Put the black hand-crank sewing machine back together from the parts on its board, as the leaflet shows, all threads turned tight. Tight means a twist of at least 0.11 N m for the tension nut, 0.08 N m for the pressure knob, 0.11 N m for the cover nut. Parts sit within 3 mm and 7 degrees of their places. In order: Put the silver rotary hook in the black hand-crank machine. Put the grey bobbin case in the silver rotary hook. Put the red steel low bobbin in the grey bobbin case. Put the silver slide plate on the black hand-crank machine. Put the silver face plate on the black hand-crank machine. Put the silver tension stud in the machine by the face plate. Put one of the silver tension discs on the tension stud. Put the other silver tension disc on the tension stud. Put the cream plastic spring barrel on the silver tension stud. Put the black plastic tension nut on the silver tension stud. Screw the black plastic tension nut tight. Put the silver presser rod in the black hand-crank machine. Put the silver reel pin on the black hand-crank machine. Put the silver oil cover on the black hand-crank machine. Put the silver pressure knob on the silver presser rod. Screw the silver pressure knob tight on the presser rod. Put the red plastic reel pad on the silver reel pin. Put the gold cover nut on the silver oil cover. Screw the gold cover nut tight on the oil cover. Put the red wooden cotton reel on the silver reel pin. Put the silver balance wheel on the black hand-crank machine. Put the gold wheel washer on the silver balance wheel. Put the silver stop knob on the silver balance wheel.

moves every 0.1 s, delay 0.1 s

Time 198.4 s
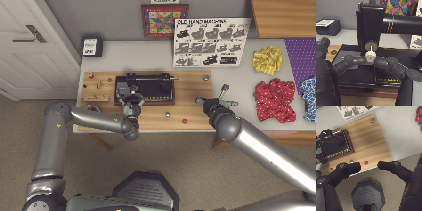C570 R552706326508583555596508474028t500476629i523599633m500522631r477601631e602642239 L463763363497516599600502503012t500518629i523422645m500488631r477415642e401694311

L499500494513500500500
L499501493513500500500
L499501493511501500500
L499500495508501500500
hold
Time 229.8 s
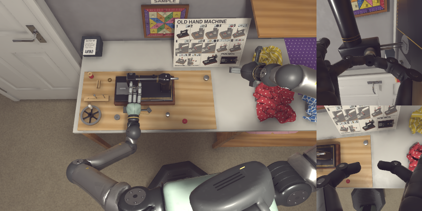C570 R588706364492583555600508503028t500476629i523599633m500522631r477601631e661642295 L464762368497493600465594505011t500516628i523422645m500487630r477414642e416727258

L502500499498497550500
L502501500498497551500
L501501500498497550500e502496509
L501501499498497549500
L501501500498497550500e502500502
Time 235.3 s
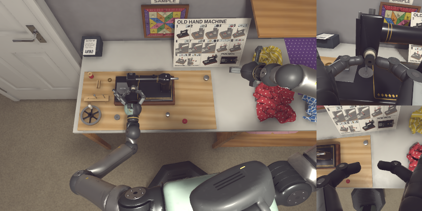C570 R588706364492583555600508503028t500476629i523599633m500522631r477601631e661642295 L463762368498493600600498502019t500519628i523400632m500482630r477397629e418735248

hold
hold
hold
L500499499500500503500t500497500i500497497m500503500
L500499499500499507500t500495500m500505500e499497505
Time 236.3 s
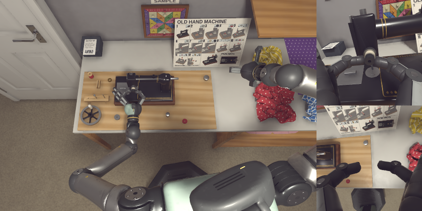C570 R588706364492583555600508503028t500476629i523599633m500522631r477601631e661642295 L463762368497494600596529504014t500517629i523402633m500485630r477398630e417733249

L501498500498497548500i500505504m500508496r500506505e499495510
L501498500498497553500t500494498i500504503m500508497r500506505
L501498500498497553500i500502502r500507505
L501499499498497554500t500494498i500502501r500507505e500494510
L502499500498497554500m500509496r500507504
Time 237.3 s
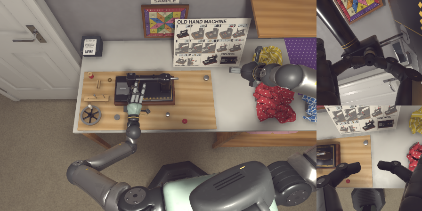C570 R588706364492583555600508503028t500476629i523599633m500522631r477601631e661642295 L464762368497493600440580504011t500516628i523415642m500487630r477418643e416728257

L502500500498497554500i500500499
L502501500498497553500
L502501500498497553500i500503502e502496510
L501501500498496554500i500506503
L501501500498497550500
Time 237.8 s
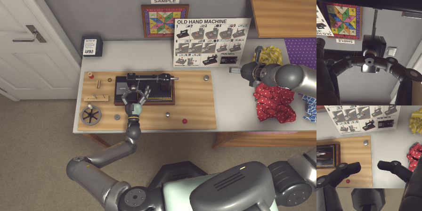C570 R588706364492583555600508503028t500476629i523599633m500522631r477601631e661642295 L464762368498493600400491497011t500516628i523416642m500487630r477422645e416726261

L501501500498498531500i500502501
L501501500499499511500i500502501
hold
hold
L500499499500500500500
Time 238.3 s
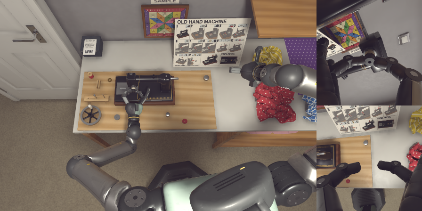C570 R588706364492583555600508503028t500476629i523599633m500522631r477601631e661642295 L464762368497494600411455495011t500516628i523421645m500487630r477422645e417725263

hold
hold
hold
L500499499500500500500
hold
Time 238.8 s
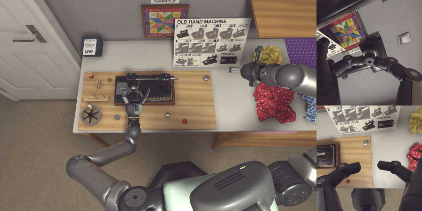C570 R588706364492583555600508503028t500476629i523599633m500522631r477601631e661642295 L464762368497494600411455495011t500516628i523421645m500487630r477422645e416725263

hold
hold
Lm500508497
L500500500501500496500t500497499m500504499
L501501500501500491500t500501500m500501500
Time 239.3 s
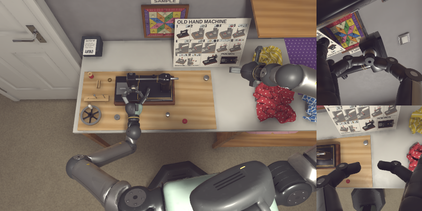C570 R588706364492583555600508503028t500476629i523599633m500522631r477601631e661642295 L464762368497493600410457495012t500516628i523421645m500487630r477422645e417725262

L501501500501501484500m500499500
L501500500501502476500
L500499500501502464500t500500499m500499500
L500499500502502455500t500501500m500498500e500503496
L501499499502503451500t500502500m500497500
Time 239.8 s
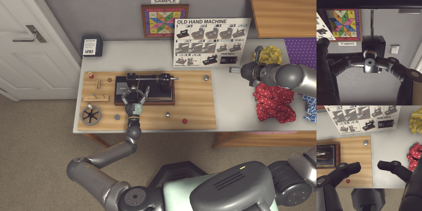C570 R588706364492583555600508503028t500476629i523599633m500522631r477601631e661642295 L464762368497494600400501497015t500518628i523421645m500485630r477422645e417726260

L501498499502503451500t500502500
L500498498502503450500e500503494
L499498498502503450500
L499498499503503450500i500497499r500497499
L499499499502503451500e501505495
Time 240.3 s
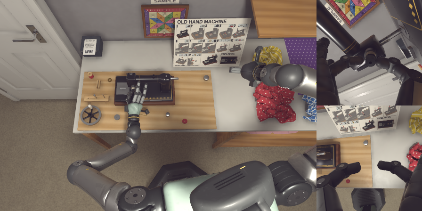C570 R588706364492583555600508503028t500476629i523599633m500522631r477601631e661641295 L464762368497494600441581504020t500520628i523421645m500483630r477422645e416728257

L499499499502503451500t500499500i500495497r500495497
L499498499502503450500i500490494r500490494
L499499498502503451500i500488493r500485490e501504495
L499499498502502451500i500487491r500484489
L499500499502503451500i500490493
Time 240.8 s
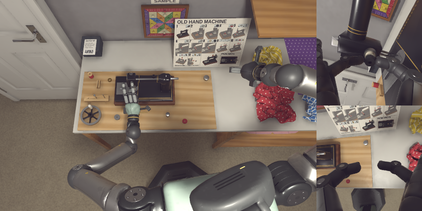C570 R588706364492583555600508503028t500476629i523599633m500522631r477601631e661642295 L464762368498494600529595507019t500520628i523408638m500483630r477408638e417731253

L499500499502503450500i500496497e502504494
L499500499502503450500i500498498
L500499499502503450500i500496497r500498498
L500500498502503451500i500495496e503506495
L500500499502502453500r500498498
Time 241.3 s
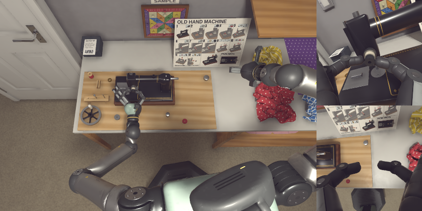C570 R588706364492583555600508503028t500476629i523599633m500522631r477601631e661641295 L463762368498494600594533504019t500519628i523402633m500483630r477400631e418733249

L500500499501501471500i500497497
Lm500499500
L500498499501500499500i500498498r500499499
hold
L500499499500500500500i500497498
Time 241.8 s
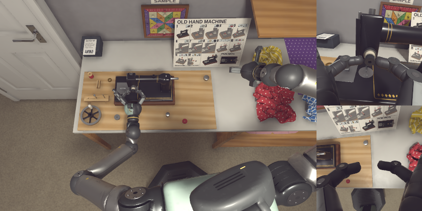C570 R588706364492583555600508503028t500476629i523599633m500522631r477601631e661642295 L463762368497493600600499503020t500519628i523401632m500482630r477398629e418735247

Li500496496
Li500497497
hold
hold
hold
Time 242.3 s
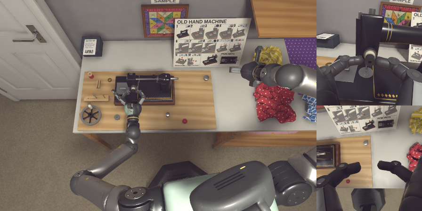C570 R588706364492583555600508503028t500476629i523599633m500522631r477601631e661642295 L463762368497494600600499503020t500519628i523397629m500482630r477398629e418735247

hold
hold
hold
hold
hold
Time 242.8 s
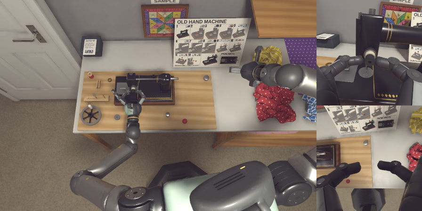C570 R588706364492583555600508503028t500476629i523599633m500522631r477601631e661642295 L463762368497494600600499503020t500519628i523397629m500482630r477398629e418735247

hold
L500499499500500503500t500497500m500503500
L500499499500500507500t500495500m500505500
L500499499500500510500
L500499499500499514500t500499500m500505500
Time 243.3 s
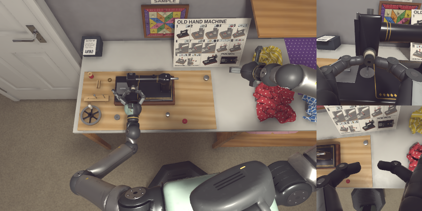C570 R588706364492583555600508503028t500476629i523599633m500522631r477601631e661642295 L463762368498494600600505503015t500517628i523397629m500484631r477398629e418735247

L500499499499498522500i500501501m500503498r500501501e499497507
L501499500499498530500t500498498i500505505m500507496r500504504
L501498500498498541500t500495496i500506505m500509494r500506505
L501498499498497549500t500495497i500506505m500508496r500506505e498494508
L501498499498497552500t500494498i500506505m500509496r500506505
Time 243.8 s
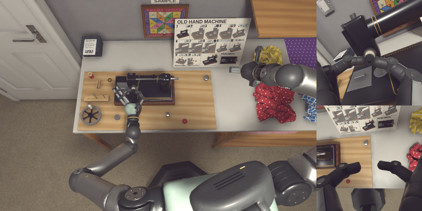C570 R588706364492583555600508503028t500476629i523599633m500522631r477601631e661642295 L463762368497494600581558506012t500516628i523402633m500487629r477402633e417733250

L501499500498497553500i500506505r500506505
L501499499498497554500i500507505r500507505e499494509
L502499499498497554500
L501499500498497554500
L502499500498497553500i500504503r500504503e500495509
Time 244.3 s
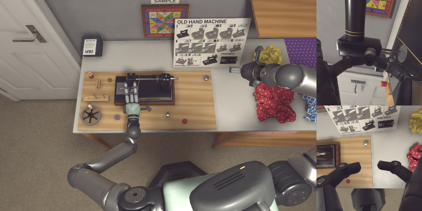C570 R588706364492583555600508503028t500476629i523599633m500522631r477601631e661642295 L464762368497493600495600507012t500516628i523410639m500486630r477411640e417730254

L502499499498497553500i500505503r500505503
L502500500498497554500
L502500500498497553500i500501500r500500499e501496510
L502500500498497553500i500501500r500501500
L502500500498496553500i500502501r500502501
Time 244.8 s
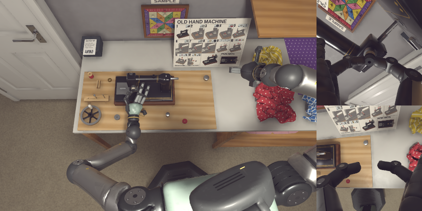C570 R588706364492583555600508503028t500476629i523599633m500522631r477601631e661642295 L464762368498493600413549501011t500516628i523415642m500487630r477415642e416728258

L501501500498496553500i500504502r500505503e502496510
L501501500498497553500
L501501500498497550500
L501501500498498530500i500503501r500501500
L501501500499499511500
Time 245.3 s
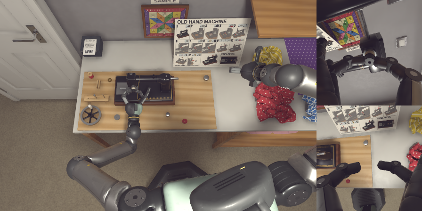C570 R588706364492583555600508503028t500476629i523599633m500522631r477601631e661642295 L464762368497493600409459495011t500516628i523419644m500487630r477419644e417725262

hold
L501501500500500500500t500494497i500502501r500502501
hold
L500499499500500500500
hold
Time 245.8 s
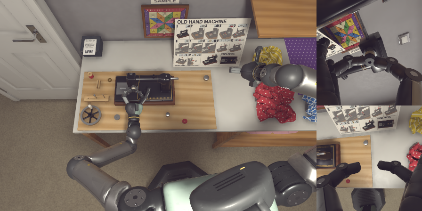C570 R588706364492583555600508503028t500476629i523599633m500522631r477601631e661642295 L464762368497494600411455495011t500516628i523422645m500487630r477421645e417725262

hold
hold
hold
L500499499
hold
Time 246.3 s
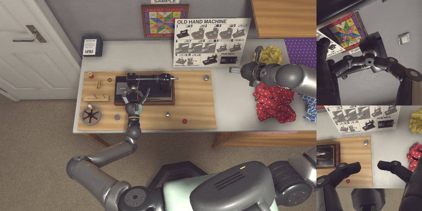C570 R588706364492583555600508503028t500476629i523599633m500522631r477601631e661642295 L464762368497494600411455495011t500516628i523423645m500487630r477422645e417725262

hold
hold
L501500500500500497500t500496498m500505498
L501501500501500492500t500499500m500501500
L501501500501501484500t500501500m500499500
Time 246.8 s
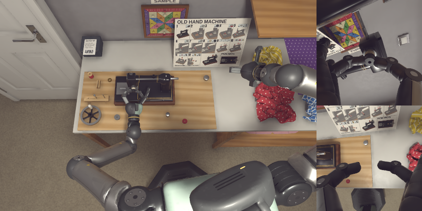C570 R588706364492583555600508503028t500476629i523599633m500522631r477601631e661642295 L464762368497494600409458495012t500516628i523423645m500487630r477422645e417725262

L501500500501502475500
L501499500501502464500t500501500m500499500
L500499499502503455500m500499500e500503496
L500499499502503451500t500502500m500497500
L500498499502503450500m500498500
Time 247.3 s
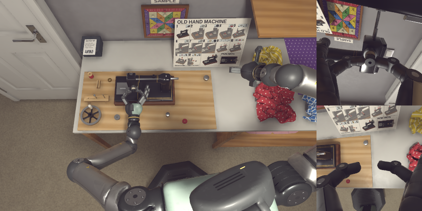C570 R588706364492583555600508503028t500476629i523599633m500522631r477601631e661642295 L464762368498494600402519499016t500519629i523423645m500485630r477422645e417727260

L500498498502503450500e501504494
L500498498502503450500
L499498499502502451500i500489494m500499500r500489494
L499499499502502450500e501505495
L499499499503503450500
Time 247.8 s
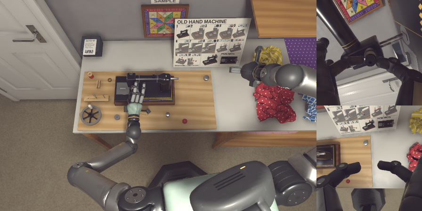C570 R588706364492583555600508503028t500476629i523599633m500522631r477601631e661641295 L464762368497494600457590504019t500520628i523418643m500483630r477417643e417729255

L499499499503503450500i500491495r500492495
L499499498502503450500i500490493r500490493e501504494
L499499498502503451500i500489492r500489492
L499499499502503450500i500492493r500491493
L500500499502503450500e502505495
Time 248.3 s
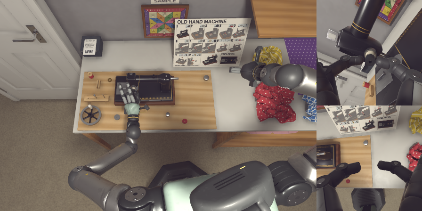C570 R588706364492583555600508503028t500476629i523599633m500522631r477601631e661642295 L463762368497494600547588507020t500520628i523403634m500483630r477402633e417732252

L500500499502503451500i500497497
L499500499502503451500
L499500499502503450500r500499499e503505494
L500500498502502454500i500499500r500499499
L500500498501501472500r500499499
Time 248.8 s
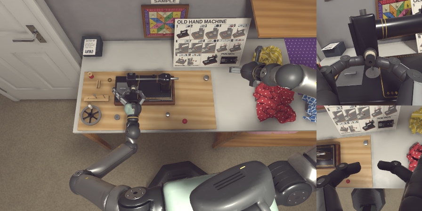C570 R588706364492583555600508503028t500476629i523599633m500522631r477601631e661642295 L463762368498494600599515503020t500520629i523399630m500483630r477399630e418734248

L501499499501501489500i500499500r500499499
hold
hold
L500499499500499504500t500498500m500501500
L500499499500499508500t500495500m500504500
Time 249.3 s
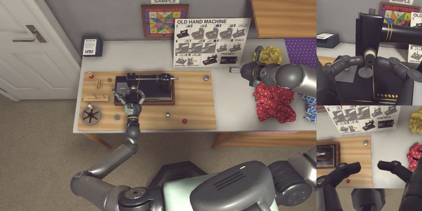C570 R588706364492583555600508503028t500476629i523599633m500522631r477601631e661642295 L463762368498493600600499502020t500520629i523399630m500483630r477398629e418736247

L500499499499500510500
L500499499499499513500t500496500m500504500
L500499499499499522500t500501500m500501500e498496506
L500499500499499531500t500499499i500500499m500504498r500502502
L500498500499498541500t500497497i500503503m500508495r500506505
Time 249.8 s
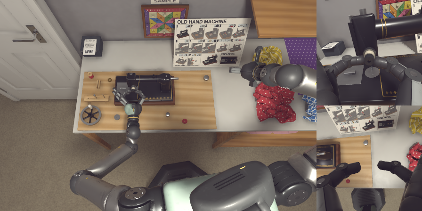C570 R588706364492583555600508503028t500476629i523599633m500522631r477601631e661642295 L463762368498494600596529504014t500517629i523399630m500485631r477398629e418735248

L501498500498497549500t500495497i500506505m500510495e499495509
L501498500498497553500i500507505r500506505
L501498499498497553500t500494498i500507505r500506505e499494510
L501499499498497553500i500507505r500507505
L501499500498497553500i500507504m500509496r500507505
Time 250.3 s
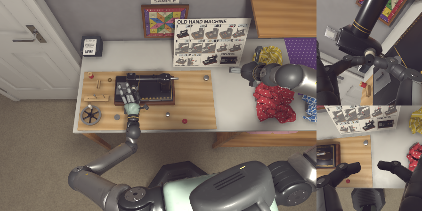C570 R588706364492583555600508503028t500476629i523599633m500522631r477601631e661642295 L463762368497494600534594507012t500516628i523408638m500487630r477406636e417732252

L502499500498497553500i500506504r500507504e500495510
L502499499498497554500i500505503r500507504
L502500500498497554500i500505503r500506503
L502500500498497554500i500503501r500506503e500496510
L502500500498497554500
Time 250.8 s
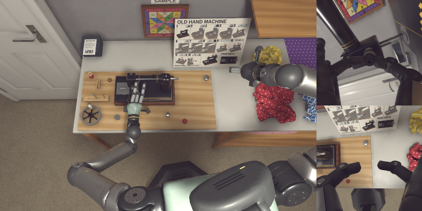C570 R588706364492583555600508503028t500476629i523599633m500522631r477601631e661642295 L464762368497493600440580504012t500516628i523416643m500487630r477416642e417729256

L502500500498497554500i500502501r500505502
L502501500498497554500i500504502r500504502e502495509
L501501500498497554500
L501501500498497553500
L501501500498497549500e502497510
